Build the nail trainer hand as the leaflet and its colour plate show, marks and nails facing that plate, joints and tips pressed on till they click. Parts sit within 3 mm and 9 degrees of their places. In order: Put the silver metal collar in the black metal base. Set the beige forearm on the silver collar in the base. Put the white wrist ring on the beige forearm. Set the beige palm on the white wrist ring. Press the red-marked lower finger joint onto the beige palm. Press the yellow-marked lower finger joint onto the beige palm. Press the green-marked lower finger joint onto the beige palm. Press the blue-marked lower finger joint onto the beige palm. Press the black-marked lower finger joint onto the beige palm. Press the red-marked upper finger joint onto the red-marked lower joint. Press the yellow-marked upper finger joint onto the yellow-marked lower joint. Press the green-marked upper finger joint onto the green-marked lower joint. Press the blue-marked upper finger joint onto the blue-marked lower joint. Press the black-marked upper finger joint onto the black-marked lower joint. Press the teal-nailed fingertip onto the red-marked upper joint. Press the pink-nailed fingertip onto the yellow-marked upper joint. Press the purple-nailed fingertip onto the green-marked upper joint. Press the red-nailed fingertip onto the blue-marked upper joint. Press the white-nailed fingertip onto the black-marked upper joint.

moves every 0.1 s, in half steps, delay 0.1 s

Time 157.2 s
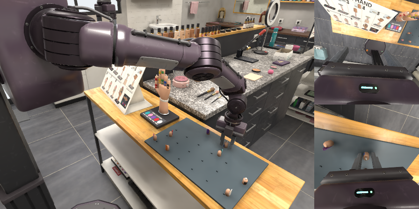C530 R581644413500600500584500445029e530535372 L442542502500600500571500429110e368467486

hold
hold
hold
hold
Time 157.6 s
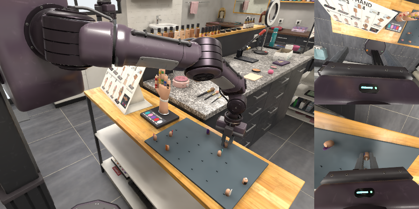C530 R580644413500600501584500445016e530534371 L442542502500600500571500429110e368467486

hold
R496478499
R496444499
R488414509500494500500e511442483
R470396523498486500500e508432488
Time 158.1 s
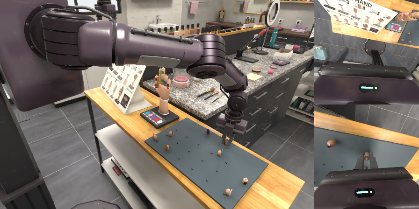C530 R580636413500600501584500446016e532527367 L442542502500600500571500429110e368467486

R449398541498476500500e504436497
R429416562500466500500e496450511
R419428572500458500500e493456526
R417432574498456500500e489458537
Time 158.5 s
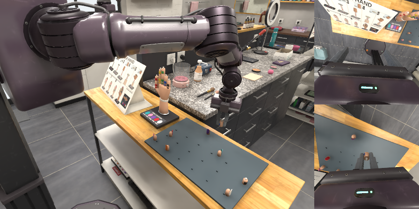C530 R568616424501600501594500465016e533513366 L442542502500600500571500429110e368467486

R417432574498456500500
R417432574500458502500
R417432574500458502500
R419434572500458500500
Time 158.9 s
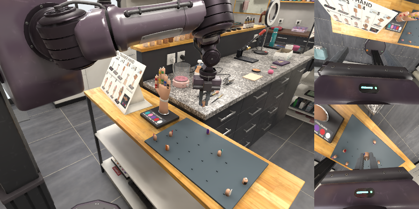C530 R551602441500600500600500497016e529505375 L442542503500600500571500429110e368467486

R417432574500456500500e466460564
R417432574500456500500e459460568
R419434572500458500500e455464567
R421436570500458502500e446462566
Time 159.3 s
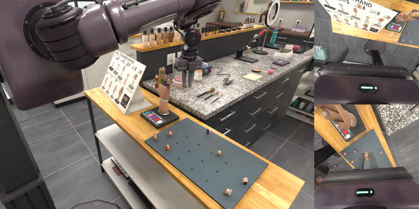C530 R533587458501600500595499530016e521496388 L442542503500600500571500429110e368467486

R428440564500462502500e440458564
R438448554500468500500e442468555
R453460540502474500500e454480544
R467472527502482500500e468492531
